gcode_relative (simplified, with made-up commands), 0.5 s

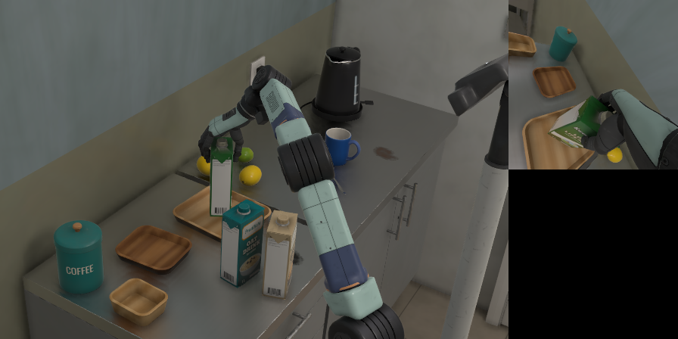R 289 -556 211, 1 -4 -100, 100 -3 1, 52, tips 14 15 124, 21 82 126, 5 82 126, -12 82 122, -27 81 109. Camera 416 1130 1206, -11 -85 -52, -99 9 5

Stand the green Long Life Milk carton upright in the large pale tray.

G91 G1 X-3.2 Y-7.7 Z-34.5 A-0.1 B0.0 C-0.2 S37.0
